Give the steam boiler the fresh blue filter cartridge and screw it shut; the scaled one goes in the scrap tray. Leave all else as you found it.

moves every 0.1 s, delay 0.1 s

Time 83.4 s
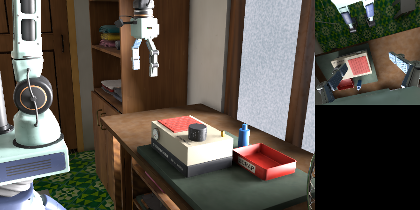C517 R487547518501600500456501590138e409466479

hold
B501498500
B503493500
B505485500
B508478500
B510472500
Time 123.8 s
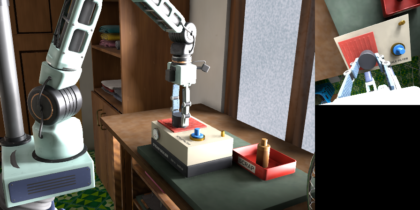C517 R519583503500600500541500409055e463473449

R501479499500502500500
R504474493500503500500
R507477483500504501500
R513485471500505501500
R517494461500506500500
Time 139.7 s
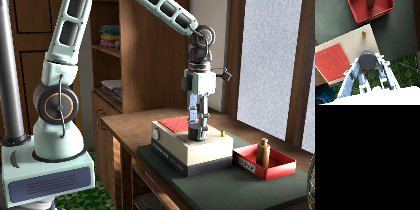C517 R530584477500600500533500406055e455470465

R500500500500504500500
R500500500500504500500
R500500500500500500500
hold
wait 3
R500500500500499500519
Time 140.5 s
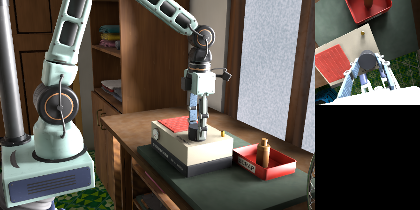C517 R530584477500600500530500405055e455470465

hold
hold
R500500500500499500500
R500497500500498500505
R500489500500495500500
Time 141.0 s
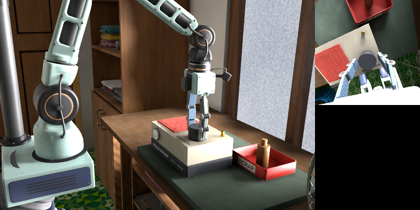C517 R530584477500600500531500405076e455470465

R500480500500492500509
R500470500500488500500
R501463500500485500512
R500461500500485500500
R500465500500486500507
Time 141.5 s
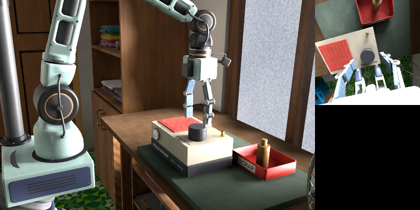C517 R530569477501600500550499413096e448468461

R500474500500489501500
R501482500500493501500
hold
R500498501500499500500
hold
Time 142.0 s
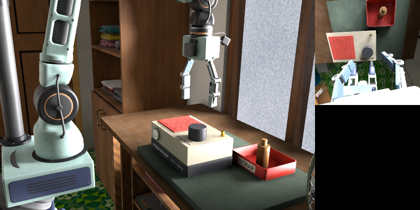C517 R530559477500600500561500421100e446468461

hold
hold
hold
hold
hold
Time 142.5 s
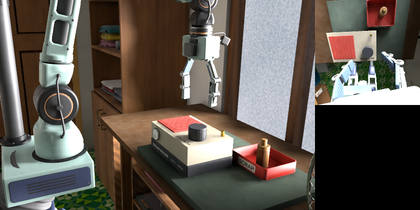C517 R530559477500600500562500421100e446468461

hold
hold
hold
hold
hold
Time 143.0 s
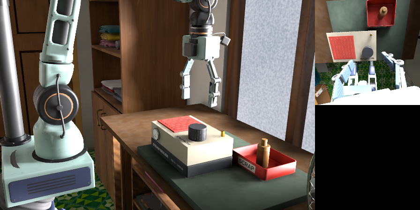C517 R530559477500600500562500421100e446468461

done
